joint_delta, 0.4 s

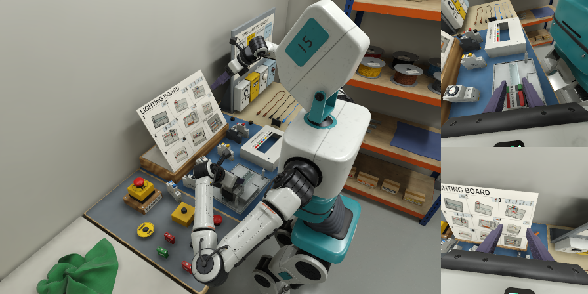R joints 104 42 -70 105 -106 91 61, 566 -160 317, 66 10 -74, 4 -99 -10, 66. L joints 35 62 -39 131 -79 70 -41, 317 96 76, -7 -70 -71, -100 9 0, 44. Torso joints 336. Base. Camera -84 799 926, 43 -63 -65, -84 -55 -2

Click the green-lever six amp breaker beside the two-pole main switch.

R501499500499500501500500 L508494495502491510513522 B500500500
